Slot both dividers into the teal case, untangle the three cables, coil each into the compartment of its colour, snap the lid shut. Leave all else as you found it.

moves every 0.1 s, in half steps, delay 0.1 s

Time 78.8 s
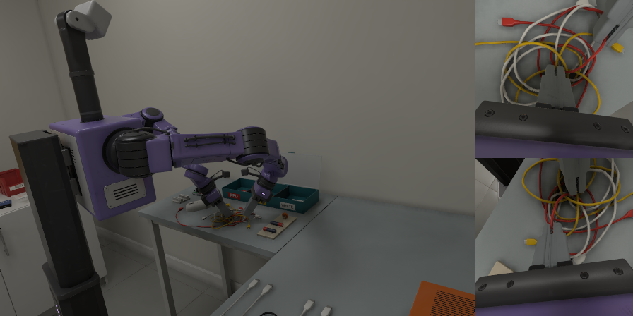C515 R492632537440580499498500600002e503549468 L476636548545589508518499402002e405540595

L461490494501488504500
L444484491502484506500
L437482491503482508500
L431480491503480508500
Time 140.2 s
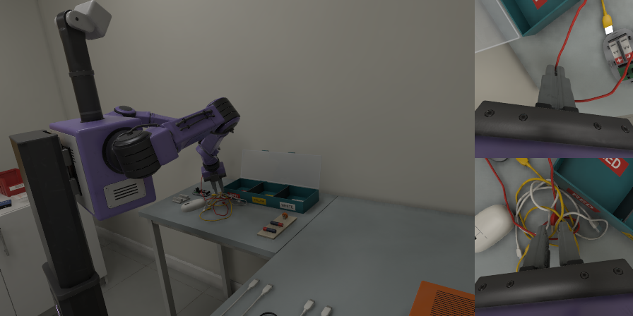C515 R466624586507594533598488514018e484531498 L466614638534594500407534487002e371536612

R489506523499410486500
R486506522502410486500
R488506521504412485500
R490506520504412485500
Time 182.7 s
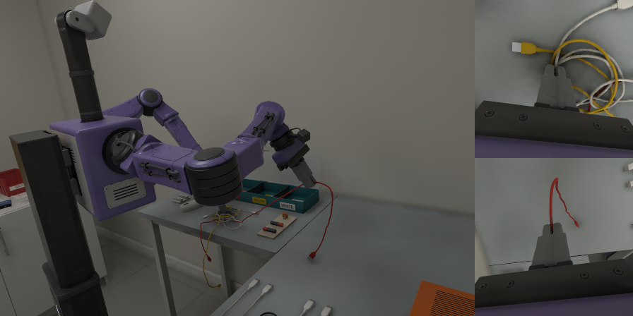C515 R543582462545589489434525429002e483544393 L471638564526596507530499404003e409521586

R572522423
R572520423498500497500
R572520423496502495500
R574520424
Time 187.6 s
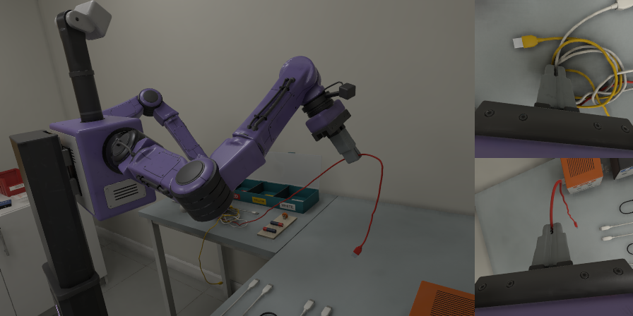C515 R559555427547586482434521428002e477548389 L471638564526596507530499404003e409521586

hold
hold
hold
hold
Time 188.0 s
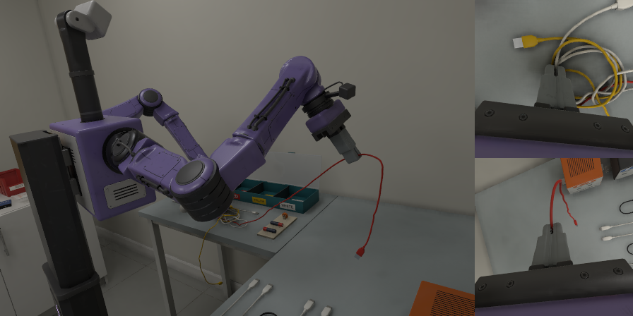C515 R559555427547586482434521428002e477548389 L471638564526596507530499404003e409521586

R500498500
R500496497
R501492494
R501488492
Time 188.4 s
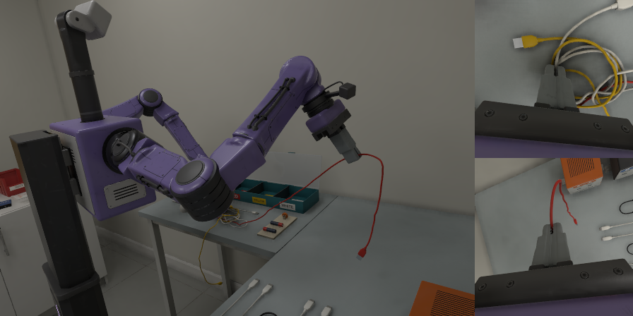C515 R559554427547586482434521428002e477548389 L471638564526596507530499404003e409521586

R503486490
R503486490
R501486492
R501488492
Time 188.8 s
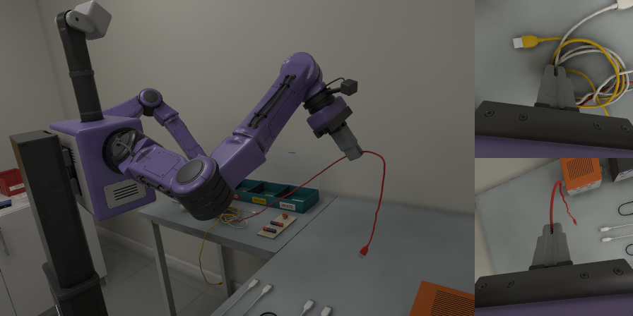C515 R559552425547586482434521428002e478547389 L471638564526596507530499404003e409521586

R501488492
R503486490
R503486490
R503486490
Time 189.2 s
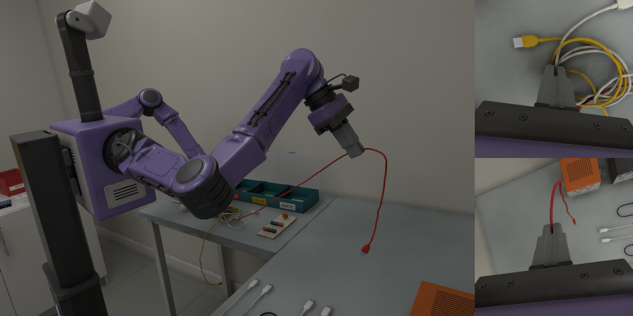C515 R560551424547587482434521428002e478547389 L471638564526596507530499404003e409521586

R503486490
R503486490
R501486492
R501486492
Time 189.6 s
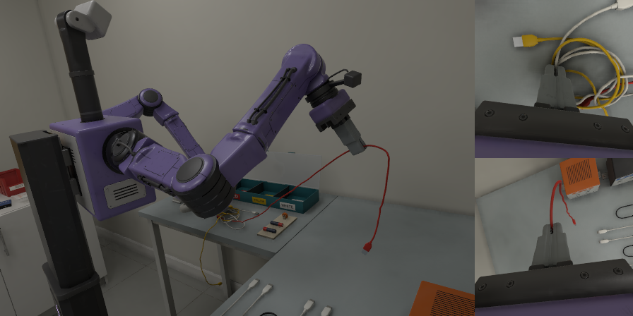C515 R560549422547587482434521428002e478546389 L471638564526596507530499404003e409521586

R503486490
R503486490
R503488490
R501488492
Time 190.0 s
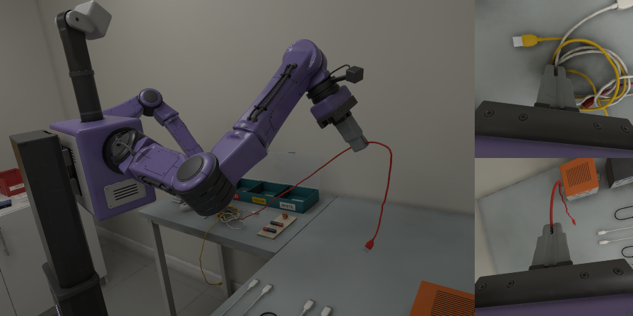C515 R561546421547586482434521428002e478545390 L471638564526596507530499404003e409521586

R501488492
R503486490
R503486490
R503486490
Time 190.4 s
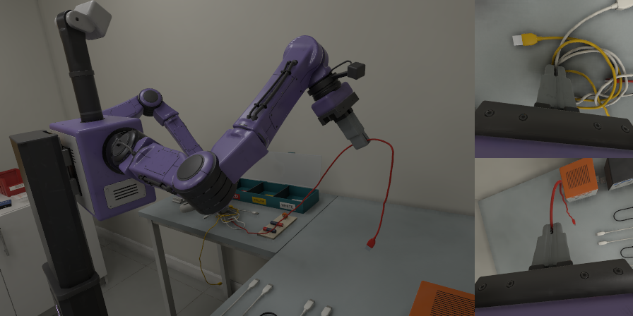C515 R561545420547587482434521428002e479545390 L471638564526596507530499404003e409521586

R501486492
R501486492
R501486492
R503486490
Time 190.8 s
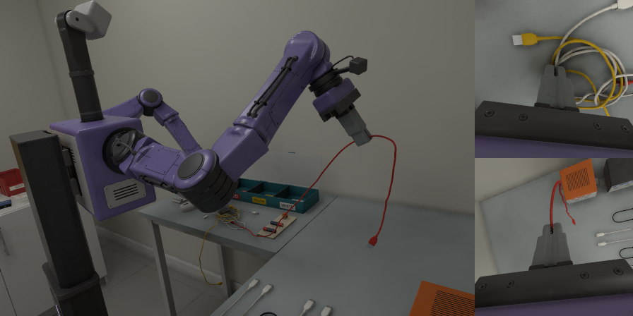C515 R561543418547587482434521428002e479544390 L471638564526596507530499404003e409521586

R503486490
R503486490
R503486490
R503488490
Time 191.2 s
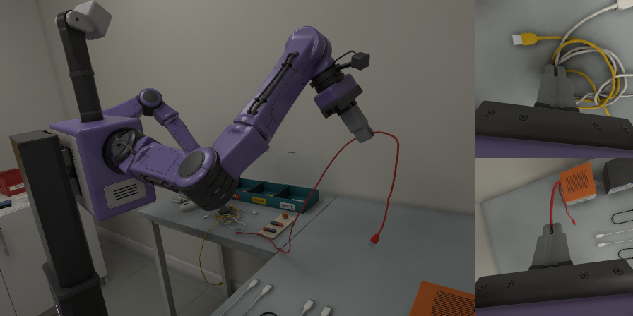C515 R562540417547586482434521428002e480543390 L471638564526596507530499404003e409521586

R501488492
R501488492
R501488492
R503490493
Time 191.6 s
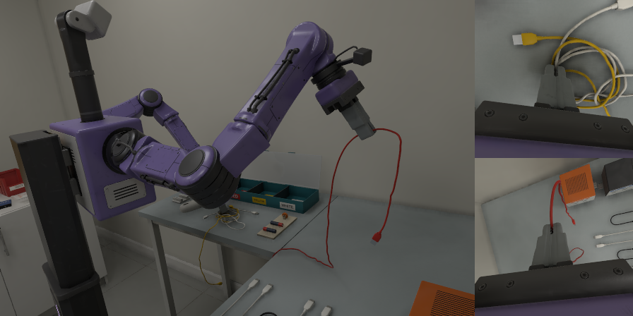C515 R562539415547587482434521428002e480543391 L471638564526596507530499404003e409521586

hold
hold
hold
hold
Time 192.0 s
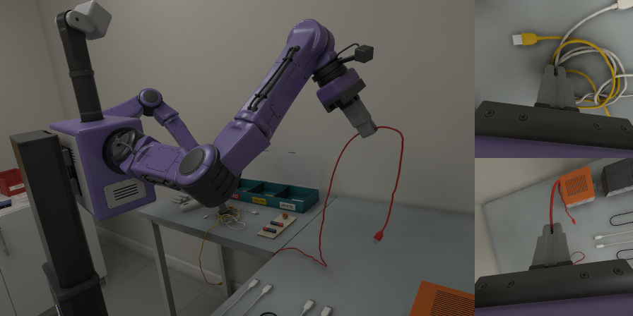C515 R563538415547587482434521428002e480542391 L471638564526596507530499404003e409521586

hold
hold
hold
hold
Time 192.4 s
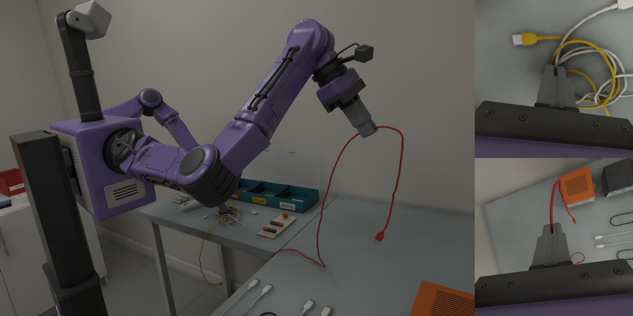C515 R563538415547586482434521428002e480542391 L471638564526596507530499404003e409521586

hold
hold
hold
hold
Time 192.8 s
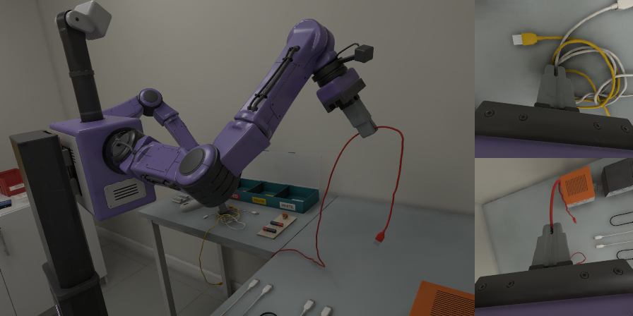C515 R563538415547586482434521428002e480542391 L471638564526596507530499404003e409521586

hold
hold
hold
hold
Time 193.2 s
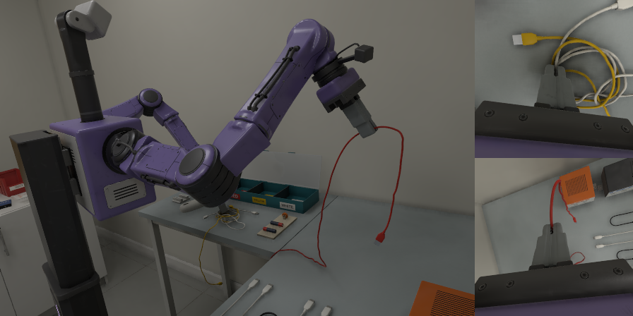C515 R563538415547586482434521428002e480542391 L471638564526596507530499404003e409521586

hold
hold
hold
hold
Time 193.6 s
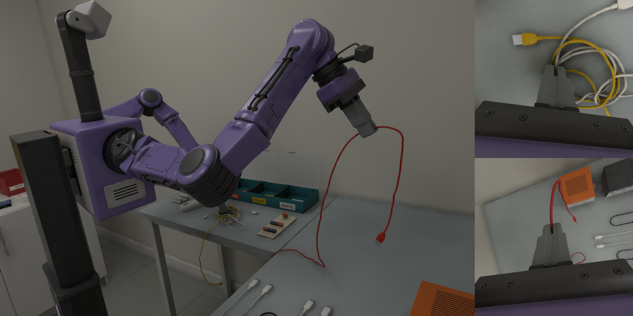C515 R563538415547586482434521428002e480542391 L471638564526596507530499404003e409521586

R521496515496490501500 L500500500500500500533
R544492533493480500500 L500496500
R572486554488466501500 L497478500
R589484569486458501500 L497456500e486462498
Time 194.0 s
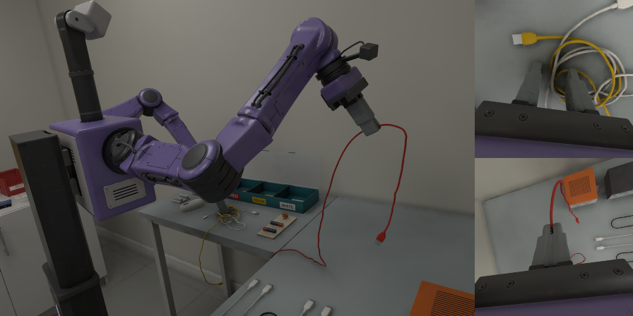C515 R566537417547586483438519424002e482541392 L470638564526596507530499404036e409521586

R598484577484452499500 L499438496e480452497
R599484582484450499500 L501432492502502499492
R594490582483450497500 L505444489500514497500
R590496583483450497500 L507462490500528497500
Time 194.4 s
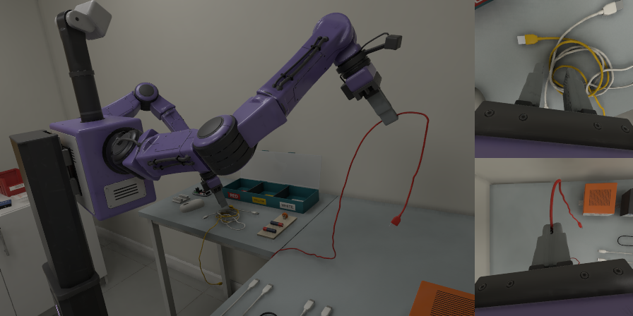C515 R581535428550586488458511410002e488531400 L470629563527596507529499404028e407515586

R583504583483450497500 L510476490499540496500
R575508586482450496500 L512482489501546494500
R567514585484450495500 L512484489501548494500
R559520585483448493500 L512486486501550494500
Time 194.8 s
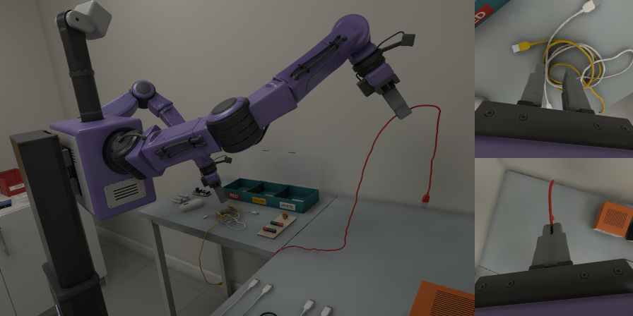C515 R594535441553585493484502401002e495524411 L472625562530595502509499400028e404513588

R552528581483448493500 L512488486501550494500
R544536581481450494500 L514488485501550494500
R535544579482452496500 L514488485501548494500
R526554577485456496500e521522536 L515490487501546494500
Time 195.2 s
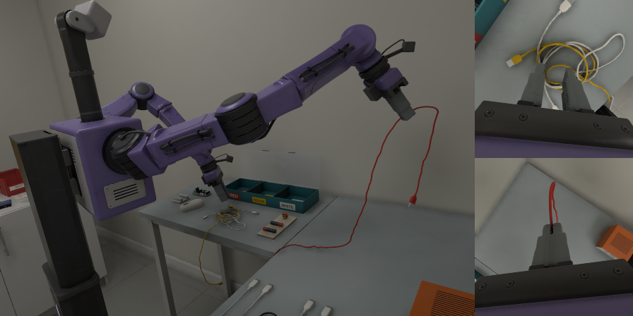C515 R602540453556583500510493401002e499523420 L474623559532595494482500402028e402514591

R515574578489460498500 L510492490499534496500
R503596579490466500500
R490614579492472503500
R481624576492474503500
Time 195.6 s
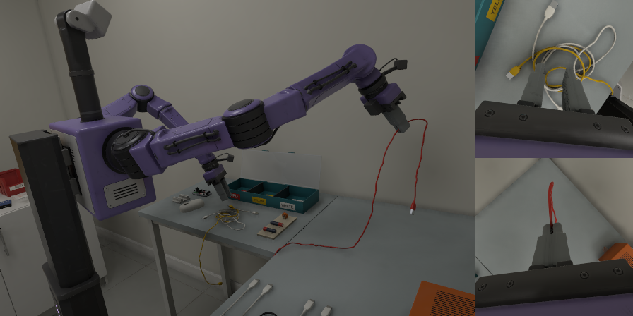C515 R605552466556582505531485406002e501527425 L476622558532594489466500406028e400516593

R474630573495476504500
R472632570495476504500
R468632568495476504500
R466630569495476504500
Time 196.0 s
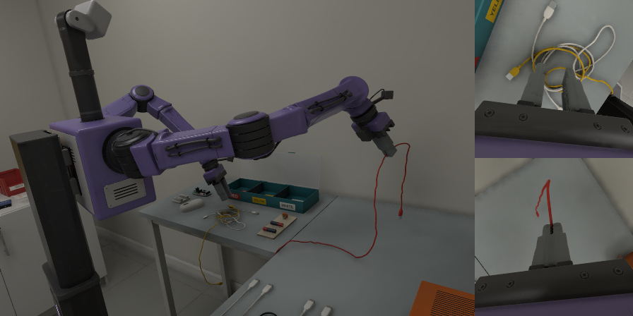C515 R601571477554584510543483411002e502533425 L476622558532594488465500406028e400517593

R463626569496480505500
R459622567499486506500
R457618566499490506500
R454616566501492504500
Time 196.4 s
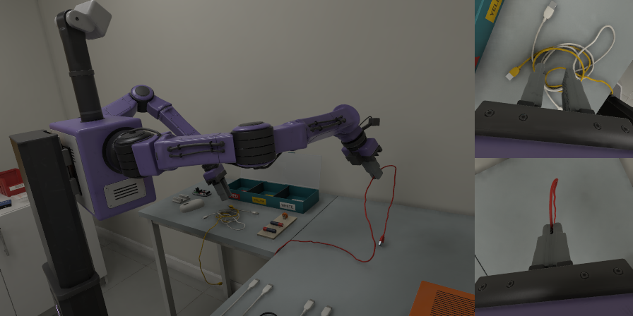C515 R596591488550585513552482416002e503539427 L476622558532594488465500406028e400517594

R451614565501492504500
R451614565501494504500
R451614565502494506500
R451614565502494506500e504546539
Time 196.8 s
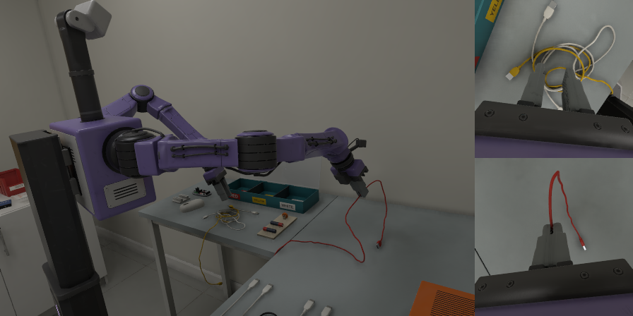C515 R589609498548586515555484418002e504544430 L476622558532594488465500406028e400517593

R451612565502494506500e502550543
R453610564501494504500
R458598558501494504500
R465584547
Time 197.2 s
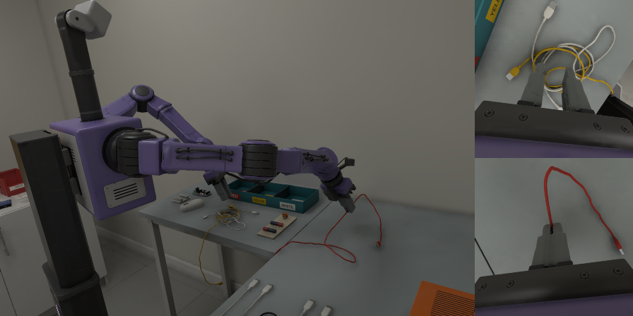C515 R581626508545588517558486420002e505551437 L476622558532594488465500406028e400517593

R476554532501496502500
hold
hold
hold
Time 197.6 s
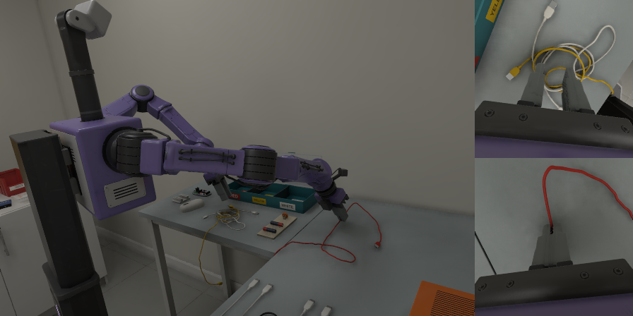C515 R578635513543588518560487421002e505556442 L476622558532594488465500406028e400517593

hold
hold
hold
hold
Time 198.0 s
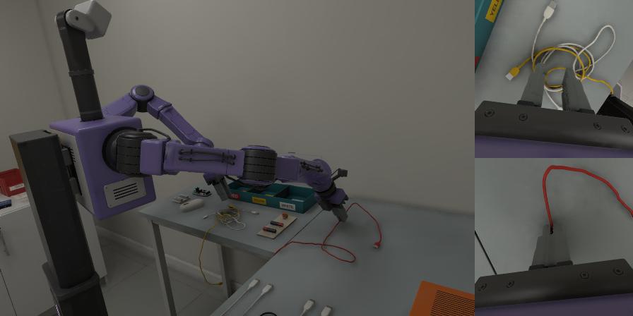C515 R578635513543588519560487421002e504556442 L476622558532594488465500406028e400517593

hold
hold
R500500500
hold
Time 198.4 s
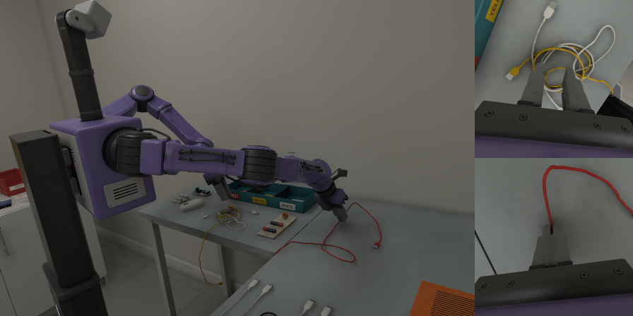C515 R578635513543588519560487421002e504556442 L476622558532594488465500406028e400517593

hold
hold
hold
R500500500500500500516
hold
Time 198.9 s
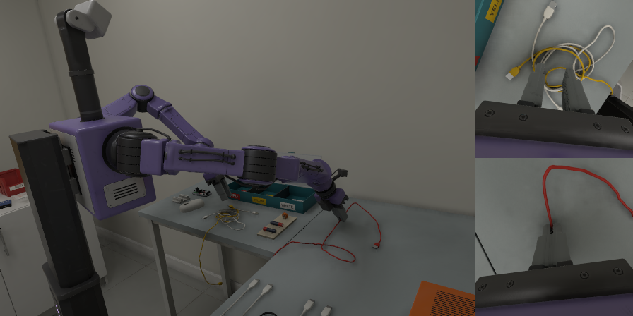C515 R578635513543588519560487421002e504556443 L476622558532594488465500406028e400517593

hold
hold
R499498498
R494480499
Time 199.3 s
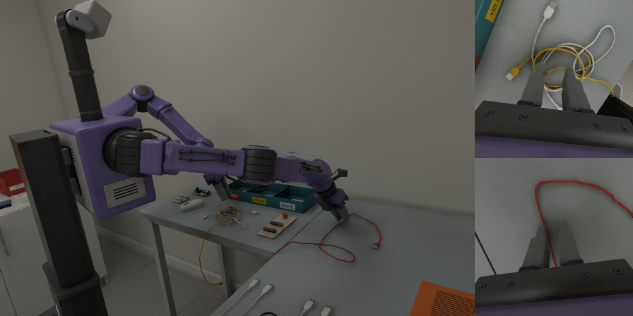C515 R578635513543588519560487421018e504556443 L476622558532594488465500406028e400517593

R489454495
R479426495
R469408495
R444408504501494502500
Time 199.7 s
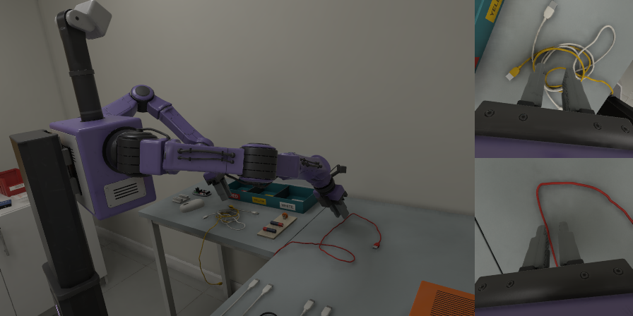C515 R577630513543588519560487421018e505553440 L476622558532594488465500406028e400517593

R416420514502486503500
R388440527504478505500
R373456533505474506500
R362468538507472507500
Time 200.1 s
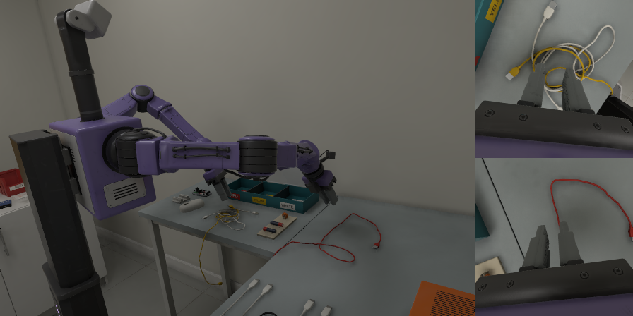C515 R566617514542588522565488425018e504547431 L476622558532594488465500406028e400517593

R359472541507472507491
R356482540507472507500e492500471
R355488539506472508500
R357500537505474506500
